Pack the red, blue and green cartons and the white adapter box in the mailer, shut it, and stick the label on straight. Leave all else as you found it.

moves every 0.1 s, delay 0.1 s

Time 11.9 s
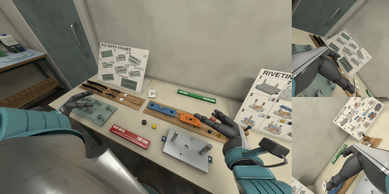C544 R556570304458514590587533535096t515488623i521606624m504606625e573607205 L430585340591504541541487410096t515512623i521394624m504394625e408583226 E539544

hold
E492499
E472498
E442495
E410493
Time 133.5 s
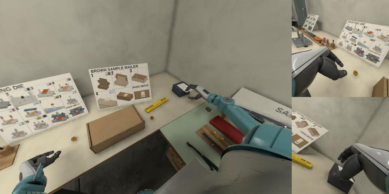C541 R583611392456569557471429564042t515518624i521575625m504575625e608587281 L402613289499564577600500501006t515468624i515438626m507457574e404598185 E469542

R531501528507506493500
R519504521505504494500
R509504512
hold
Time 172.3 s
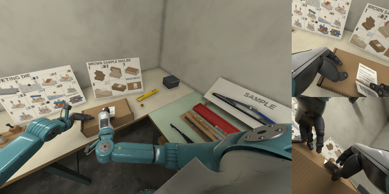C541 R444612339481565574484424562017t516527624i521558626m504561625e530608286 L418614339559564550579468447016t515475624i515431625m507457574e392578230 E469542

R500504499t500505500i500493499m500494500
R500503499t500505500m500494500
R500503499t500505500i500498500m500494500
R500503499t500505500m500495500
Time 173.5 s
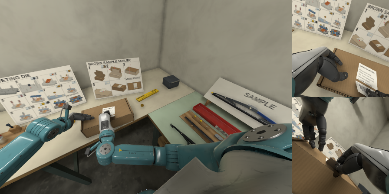C541 R444614338481565574484424562000t515539624i522549625m504549625e531608285 L418614339559564550579468447017t515475624i515430625m507457574e392578230 E469542

Rt503525489
R499499501
R499498503i499484492 Li497485501
R499497505
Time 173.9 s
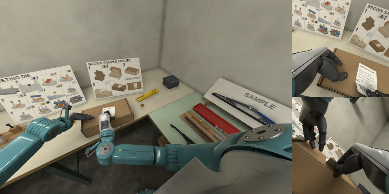C541 R444613338481564574484424562000t515539624i519549625m504549625e531608285 L418614339559564550579468447017t515475624i515430625m507457574e392578231 E469542

R498497506 Li497486501
R498496505
R498497504
R498496504
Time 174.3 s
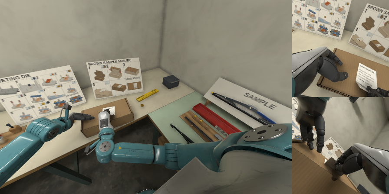C541 R444612339481565574484424563000t515539624i523548625m504549625e530607286 L418614339559564550579468447017t515475624i515430626m507457574e392578230 E469542

R499496504
R499497504 Li497488500
R498497504
R498497504
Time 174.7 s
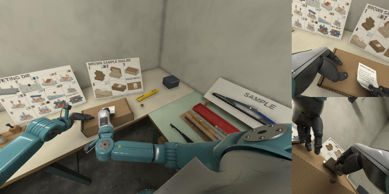C541 R444610341481565574484424563000t515539624i523548625m504549625e530607287 L418614339559564550579469447017t515475624i515429626m507457574e392578231 E469542

R499497503
hold
Li497489501
R499500501 Li498489501
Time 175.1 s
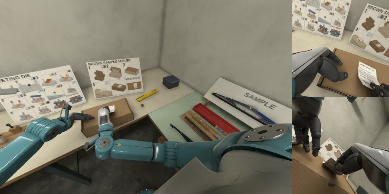C541 R443609341481565574484424562000t515539624i523548625m504549625e530607287 L418614339559564550579469447017t515476624i515429625m507457574e392578230 E469542

hold
hold
L500508499i497490501
hold
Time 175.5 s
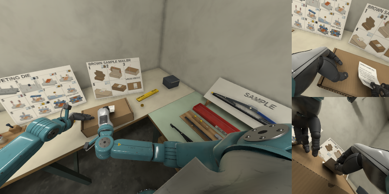C541 R443609341481565574484424562000t515539624i523548625m504549625e529607287 L418614339559564550579469447017t515476624i515430625m507457574e392578230 E469542

R499498502
R499495504
R498493505 Li497490501
R498493506 Li497491501
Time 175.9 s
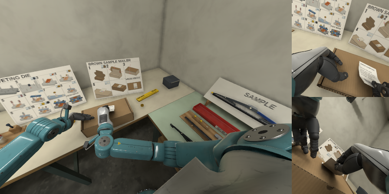C541 R443607343481564574484424562000t515539624i523548625m504549625e529606288 L418614339559564550579469447017t515476624i515430626m507457574e392578230 E469542

R498492506
R499492506e499496507
R498492505
R498493505
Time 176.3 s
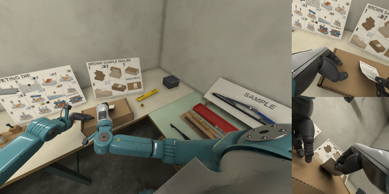C541 R442603345481564574484424562000t515539624i523548625m504549625e528605290 L418614339559564550579469447017t515476624i515430626m507457574e392578230 E469542

R498493505
R499492506 Li497491500
R499492506
R498492506 Li497492500
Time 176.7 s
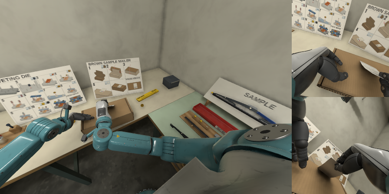C541 R442600347481565574484424562000t515539624i523548625m504549625e527604292 L418615339559564550579469447017t515476624i515430625m507457574e392578230 E469542

R498493505 Li497492501
R498493505t504526488
R499493505
R499494504
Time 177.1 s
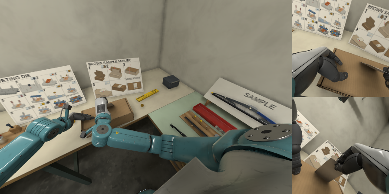C541 R441596349481565574484424562000t516539624i523548625m504549625e526603293 L418614339559564550579469447017t515476624i515430625m507457574e392578231 E469542

R499495504
R498495504 Li497492501
R498494504 Li497493501
R499494504
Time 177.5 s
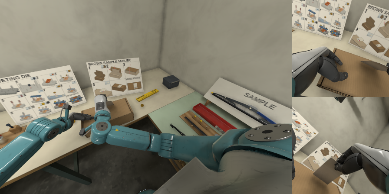C541 R441594350481565574484424562000t516539624i523548625m504549625e525602294 L418614339559564550579469447017t515476624i515430626m507457574e392578230 E469542

R499494505
R498495505
R498497503
Li498493500
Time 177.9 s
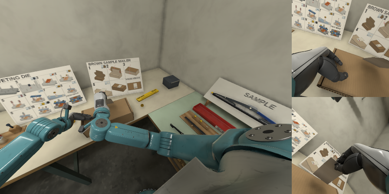C541 R441592351481565574484424562000t516539624i523548625m504549625e524601295 L418614339559564550579469447017t515476624i515431626m507457574e392578230 E469542

hold
hold
R500501500
hold
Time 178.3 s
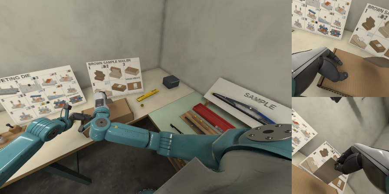C541 R441592351481565574484424562000t516539624i523548625m504549625e524601295 L418615339559564550579469447017t515476624i515430625m507457574e392578230 E469542

hold
hold
R499500500500497500500 L500500498
R499500499500495500500 L500492499i497493501
R499500498500494500500 L499487505
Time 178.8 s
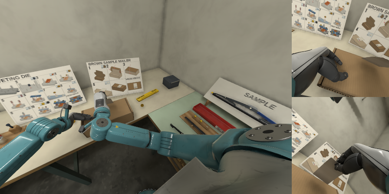C541 R440592351479565573481424562000t516539624i523548625m504549625e526602295 L418613338559564549579468448019t515476624i514426626m507457574e392578230 E469542

R498499498500493501500 L500484511i500501500
R498499498500493501500 L500486517i501506499
R499500499500493500500 L498489520
R499500499500494500500 L498491519i501505500
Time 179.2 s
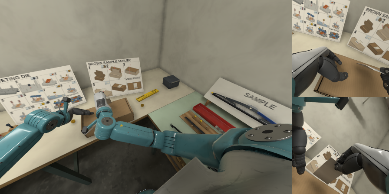C541 R439591350471564571476423560000t516539624i523548625m504549625e529602296 L418608345559564549579467448018t515476624i514428625m507457574e394575237 E469542

R499500499500495500500 L499493515
R499499499500496500500 L500496509
hold
hold
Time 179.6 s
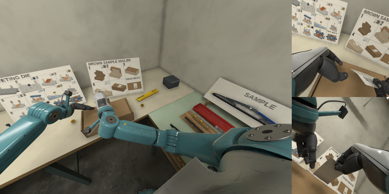C541 R439591350467564569472424558000t516539624i523548625m504549625e532602298 L418606349559564549579467448017t515476624i515431626m507457574e395573240 E469542

hold
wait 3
L500500499
hold
hold
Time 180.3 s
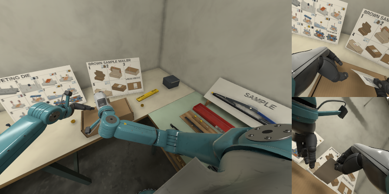C541 R439591350467564569472423558000t516539624i523548625m504549625e532602298 L418606349559564549579467448017t515476624i515431626m507457574e395573240 E469542

hold
R498508504500501500500e500499503 L500500500t500496500i500505500
R497515508500502500500 Le498497500
R499517505 Lt500496500
R502514497501500501500 Lt501497500i501505499
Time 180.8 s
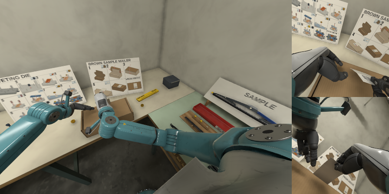C541 R438595352469564570473423559000t516539624i523548625m504549625e532602298 L418606348559564549579467448012t515473624i515435626m507457574e395572240 E469542

R505514491502500501500t505526488i496483491m501490494 Lt500499500i500501499
R506516488502500501500
R506518486502500501500
R506520485503500501500
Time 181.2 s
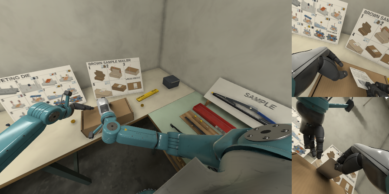C541 R440601348468562571474422557000t516539624i522549625m505549625e535605294 L418606349559564549579467448009t515471624i515437625m507457574e395572240 E469542

R506521487504500502500
R505522489505500502500 L502500501
R504523491505500502500 L510501505499501500500
R503520494505500502500 L520502509498502499500
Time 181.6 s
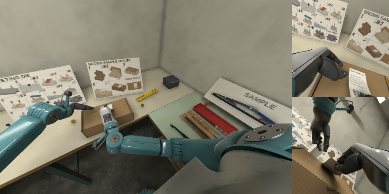C541 R443610343466557575477418552000t516539624i522549625m505549625e539608290 L418606349559564549579467448009t515471624i515436625m507457574e396572241 E469542

R502512497504500502500 L528503512498502498500
Ri497484492m499491495 L532504514498503498500
L531506514498503499500
R500500500 L527509512498502499500
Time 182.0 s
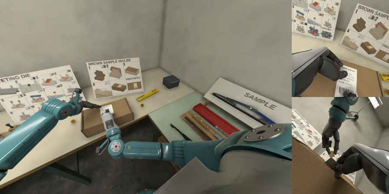C541 R443614342465552577479415548000t516539624i522549625m503549625e539608289 L430607354563564544576464446009t515471624i515436625m507457574e403573249 E469542

Rm503490494 L517515507498501499500
L507521503e507505503
L501523500e504506499
Rt503526488i496483492m497492496 L500521500
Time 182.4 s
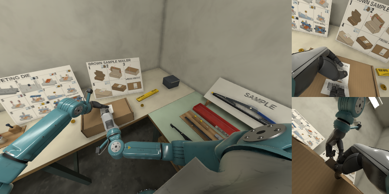C541 R443614341465553577478415548000t517539624i523548625m508549625e539608289 L436614357564565542575462445009t515471624i515436625m507457574e407575251 E469542

L500515499500500500500
Li499494502
Rm501490494 Li498490503
Li497488504
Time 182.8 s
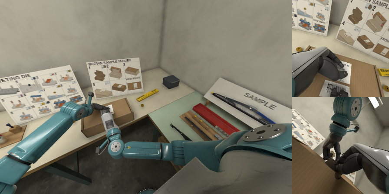C541 R443614342465553577478415548000t516539624i522549625m503549626e539608289 L436616357564563543575463445006t515471624i517444622m507457574e407576251 E469542

Li497486504
Rm497492495 Li496485504
Rt499500500i500506502m500505500 Li496483504
Rt501500500i499506501m500507500 Li496482504
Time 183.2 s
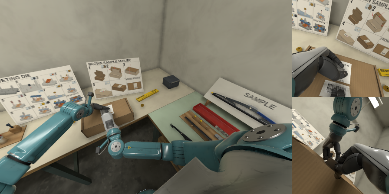C541 R443614342465553577478415548000t516539624i522549625m506549625e539608290 L436616357564563544575463445006t515471624i517443623m507457574e407576251 E469542

Rt501500500i499506502 Li495480504
Ri499506501m503506500 Li495479504
Rt500501500i500506501m503508501 Li495478504
Ri501506501m502509502 Li495477503
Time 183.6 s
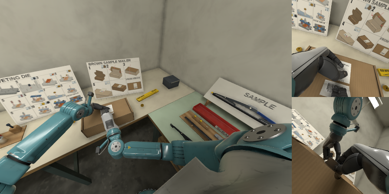C541 R443614342465553577479415548003t516538625i521556627m508557625e539608290 L436615357564563544574463444006t515471624i516442624m507457574e407576251 E469542

Ri502506501 Li495475503
Li495474503
Ri501503500 Li495473503
Ri500501499 Li495472503
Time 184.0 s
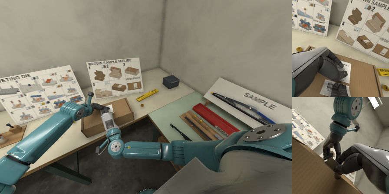C541 R443614342465553577479415548010t516538625i523562628m510565627e539608290 L436615357564563544574463444007t515471624i516441624m507457574e407576251 E469542

Li495471502
Li495471502
Li495470501
Li494469501
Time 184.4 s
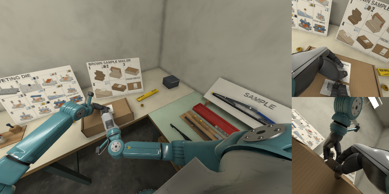C541 R443614342465553577479415548011t516538625i523563627m510565627e539608290 L436615357564563544574463444007t515471624i516440625m507457574e407576251 E469542

Li494469501
R501501500 Li494469502
R501501498 Li494468501
R502501497
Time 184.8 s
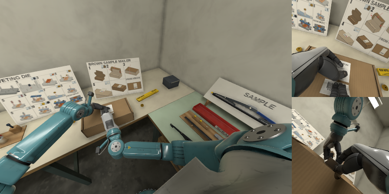C541 R443614342465553577479415548011t517538625i523563627m510565627e539609290 L436615357564563544574463444008t515471624i516439624m507457574e407576251 E469542

R502500495 Li494467501
R503500494
R503499493e504501500
R503499492
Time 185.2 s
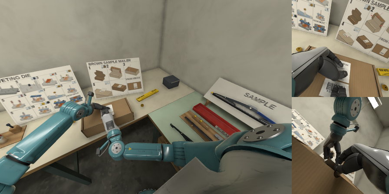C541 R444614340465553578479415548013t518536626i523563627m510565627e540609289 L437615357564563543574463444008t515471624i516439624m507457574e407576251 E469542

R503499492 Li494466501
R502499493 Li494465501
hold
hold
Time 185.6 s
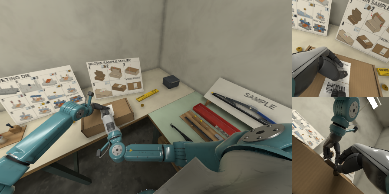C541 R445614339465552578479415548013t518536626i523563627m510565627e541609289 L436615357564563543574463444008t515471624i516439624m507457574e407576251 E469542

Li494464501
R500500497
R501500496 Li494464500
R502502497i499502500m498501499
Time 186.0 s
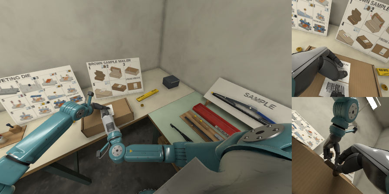C541 R445614337465552578479415548010t517539625i523563627m510565627e541609289 L436614357564563544574463444009t515471624i515437626m507457574e407576252 E469542

R502502496i499503500m497502499 Li495466499
R503502495i499505500m497502499 Li495465499
R503502494i499504499m497502499
R503502493m497501499
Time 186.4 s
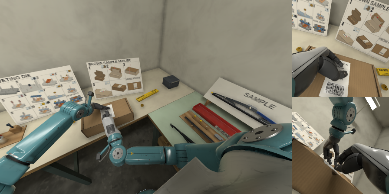C541 R447614335465552577479415548012t516539624i522566627m507567626e543610287 L437615357564563544574463444009t515471624i515436625m507457574e407576252 E469542

R503501494i500500499
R502501495 Li494466500
hold
Li494467501
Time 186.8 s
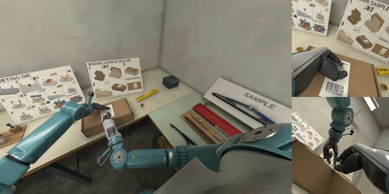C541 R448614331465552578478415548013t517539624i521567626m504567625e544611286 L437615357564563544574463444010t515471624i515436624m507457574e407576252 E469542

Li494468501
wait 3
R499502503 Li495467500
hold
R499502503
hold
Li495466500
hold
R505500505499500499500t499493500i500494500m500494500
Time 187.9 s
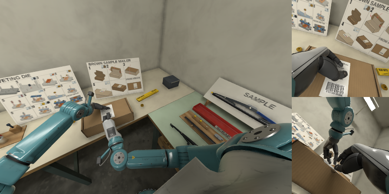C541 R448614332465552578479415548013t517539624i521567626m504567625e544611286 L437615357564563544574463444009t515471624i515437625m507457574e407576252 E469542

R514497510498500499500
R524495516497500499500 Li494466499
R531493520497500499500e532496513
R530494525497500498500e530493516 Li494465499
